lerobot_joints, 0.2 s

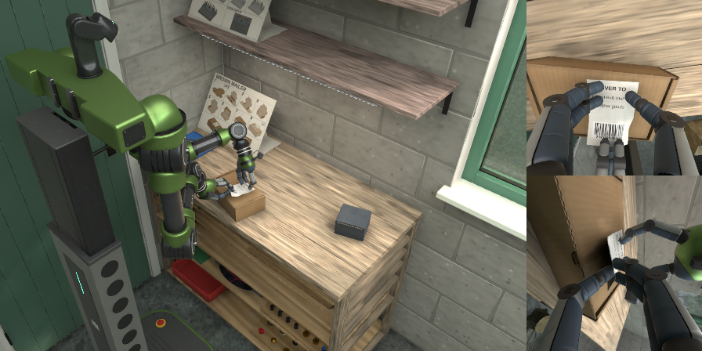R joints -43 -5 105 -19 -87 55, 501 -22 966, 87 -21 -45, 44 -10 89, 0, tips 0 -7 145, 12 5 146, -12 5 146. L joints -20 29 69 39 -92 100, 589 -39 956, 0 1 -100, -23 -97 -1, 30, tips 0 24 146, 12 -23 146, -12 -23 146. Torso joints 741. Camera -544 -1165 2274, 58 53 -62, 67 -74 0
{"right_j1.pos": -42.9, "right_j2.pos": -4.7, "right_j3.pos": 105.0, "right_j4.pos": -19.1, "right_j5.pos": -87.2, "right_j6.pos": 54.9, "right_grip.pos": 0, "right_thumb_x.pos": 0.0, "right_thumb_y.pos": -7.3, "right_thumb_z.pos": 144.6, "right_index_x.pos": 11.5, "right_index_y.pos": 5.2, "right_index_z.pos": 146.2, "right_middle_x.pos": -11.5, "right_middle_y.pos": 5.4, "right_middle_z.pos": 146.3, "left_j1.pos": -20.1, "left_j2.pos": 28.6, "left_j3.pos": 69.0, "left_j4.pos": 39.3, "left_j5.pos": -91.6, "left_j6.pos": 99.9, "left_grip.pos": 24, "left_thumb_x.pos": 0.0, "left_thumb_y.pos": 24.2, "left_thumb_z.pos": 145.6, "left_index_x.pos": 11.5, "left_index_y.pos": -22.9, "left_index_z.pos": 146.5, "left_middle_x.pos": -11.5, "left_middle_y.pos": -23.0, "left_middle_z.pos": 146.4, "t1.pos": 741.4}

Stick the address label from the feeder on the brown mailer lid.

{"right_j1.pos": -42.8, "right_j2.pos": -4.7, "right_j3.pos": 105.0, "right_j4.pos": -19.1, "right_j5.pos": -87.2, "right_j6.pos": 54.8, "right_grip.pos": 0, "right_thumb_x.pos": 0.0, "right_thumb_y.pos": -0.1, "right_thumb_z.pos": 141.5, "right_index_x.pos": 11.5, "right_index_y.pos": 0.0, "right_index_z.pos": 144.1, "right_middle_x.pos": -11.5, "right_middle_y.pos": -0.2, "right_middle_z.pos": 143.9, "left_j1.pos": -20.1, "left_j2.pos": 28.6, "left_j3.pos": 67.6, "left_j4.pos": 39.4, "left_j5.pos": -90.4, "left_j6.pos": 98.8, "left_grip.pos": 24, "left_thumb_x.pos": 0.0, "left_thumb_y.pos": 24.1, "left_thumb_z.pos": 145.6, "left_index_x.pos": 11.5, "left_index_y.pos": -23.1, "left_index_z.pos": 146.4, "left_middle_x.pos": -11.5, "left_middle_y.pos": -23.0, "left_middle_z.pos": 146.0, "t1.pos": 741.4}
